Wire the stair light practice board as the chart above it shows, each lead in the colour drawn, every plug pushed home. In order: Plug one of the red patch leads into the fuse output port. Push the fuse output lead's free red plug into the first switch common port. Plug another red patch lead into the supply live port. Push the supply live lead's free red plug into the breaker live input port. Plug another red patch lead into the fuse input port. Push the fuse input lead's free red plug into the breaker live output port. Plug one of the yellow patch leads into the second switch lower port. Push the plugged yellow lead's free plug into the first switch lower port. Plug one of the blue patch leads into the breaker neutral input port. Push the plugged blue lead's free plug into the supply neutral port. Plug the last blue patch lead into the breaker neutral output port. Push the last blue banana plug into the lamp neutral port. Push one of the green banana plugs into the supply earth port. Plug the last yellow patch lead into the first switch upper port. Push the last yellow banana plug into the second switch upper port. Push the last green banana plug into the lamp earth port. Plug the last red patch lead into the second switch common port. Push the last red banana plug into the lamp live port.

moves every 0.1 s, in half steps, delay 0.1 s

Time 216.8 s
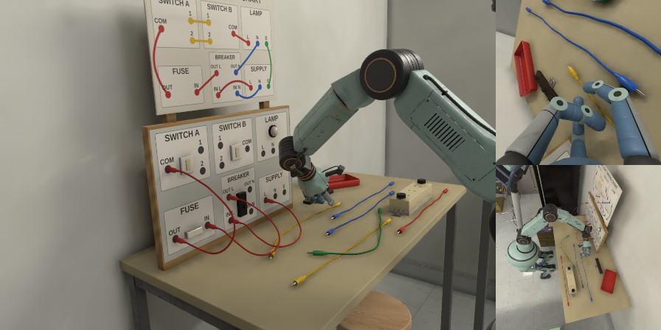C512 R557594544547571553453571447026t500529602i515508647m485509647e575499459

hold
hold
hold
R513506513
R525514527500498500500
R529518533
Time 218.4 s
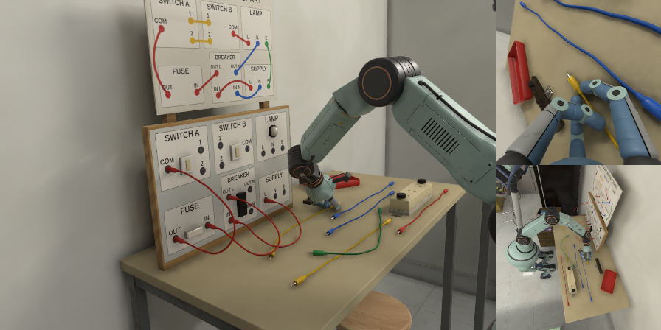C512 R563601552546571554453571447023t500529602i515504645m486504645e575503464

Rt500499498i483498492m516497492
hold
Ri492501495m508500495
Ri495504498m507503497
Rt500500501i496506500m507503498
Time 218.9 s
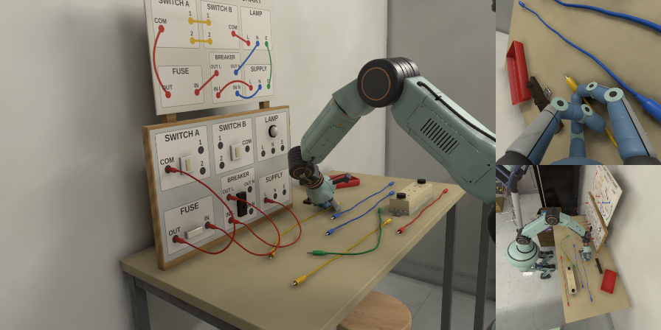C512 R563602552546571553454571447013t500528600i508501642m492501642e575504464

Ri497505500
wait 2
Rt500500498m508502497
Rm510501496
Rm511500494
Rm512499493
Ri488497495m511497495
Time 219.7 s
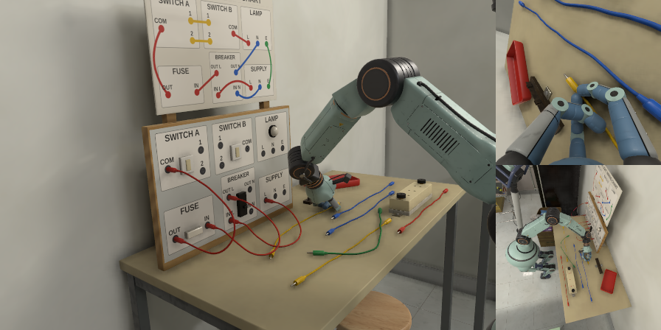C512 R563602552546571553454571447013t500528599i509501642m493501642e575504464

Rt500500501i486498494m513497493
R502504500t500500502
Ri487500494
Rt500501502m513499493
hold
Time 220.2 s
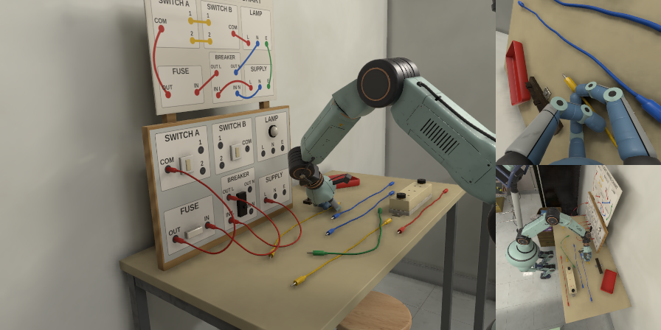C512 R563603552546571553454571447013t500528601i508499642m493499641e575504465

Rt500500498
hold
Rm513500493
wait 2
R506482505502500502500
R513462509504500502500
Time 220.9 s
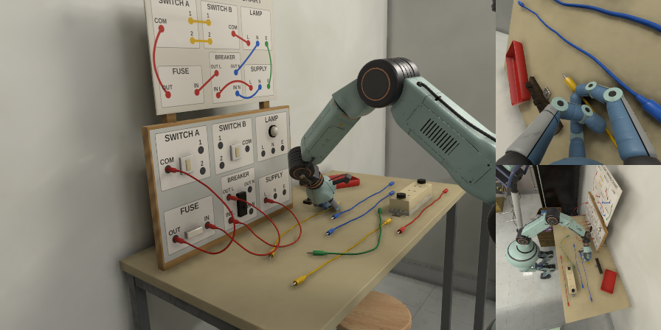C512 R563602552546571553453571447013t500528599i508499642m493500641e575504465

R534458526506504503500
R556464546506508501500
R576476564506510499500
R587486571504512496500
R595494576504512496500
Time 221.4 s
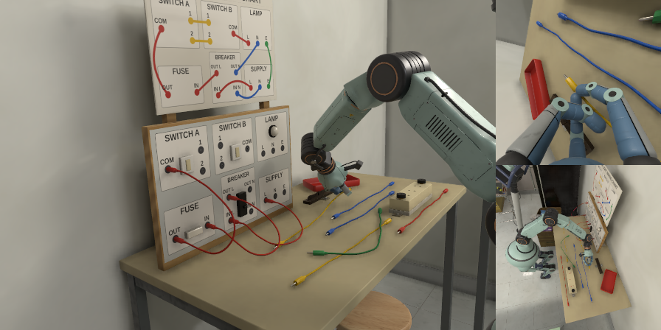C512 R577593564549569554450573453012t500528600i508500642m493500641e581501466

R593496576504510496500
R591488574506508497500
R591478574508506497500
R580452563510504497500
R565424549512500497500
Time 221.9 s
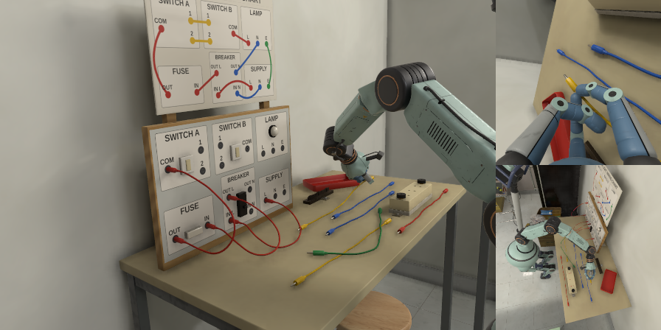C512 R602589584555565553448576461013t500528599i508500642m493500641e589507477

R538400526512494497500
R510388503510490497500
R487380487508486497500
R474386475508482497500
R465392466506480497500
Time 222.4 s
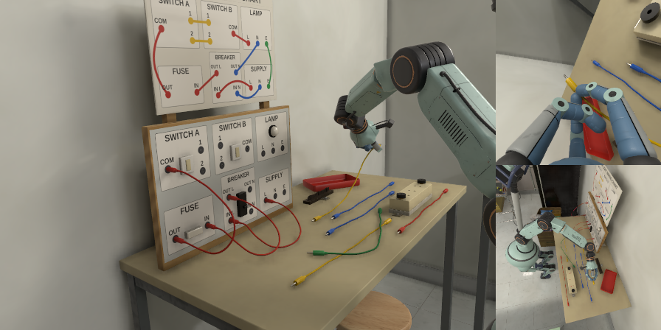C512 R607560588551558563453581464012t500528600i508500642m493500641e595497470

R458396459506480497500
R449402452504476496500
R440414443503474494500
R432428435501472494500
R427444428500470496500
